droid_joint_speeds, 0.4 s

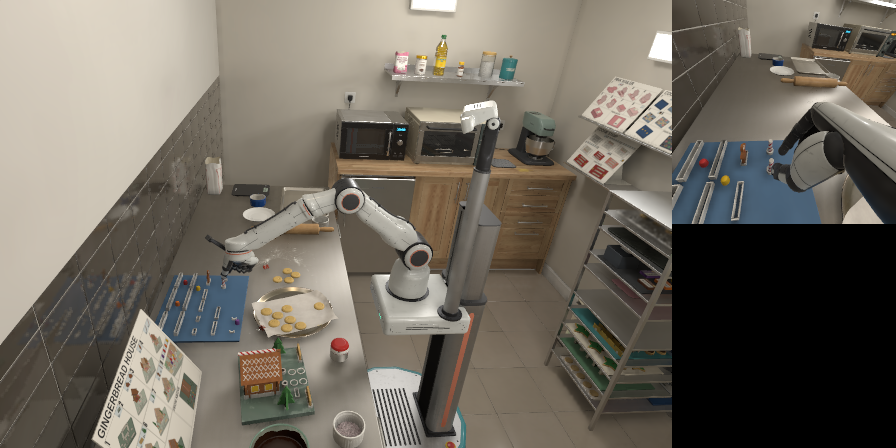R joints -5 44 79 -73 80 131, 765 -119 91, 41 -20 -89, -42 -91 2, 7, tips 21 46 176, 22 86 178, 9 62 105, -14 58 93, -31 55 84. Torso joints 581. Base. Camera 558 1387 1100, -12 -88 -46, -99 11 6

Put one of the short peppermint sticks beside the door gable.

[0.05, 0.05, 0.09, -0.04, -0.31, 0.08, 0.95, 0.000, 0.000, 0.000, 0.000, 0.000, 0.000, 0.000, 0.000, 0.000, 0.000, 0.000, 0.000, 0.000, 0.000, 0.000, 0.000, 0.000, 0.000, 0.000]
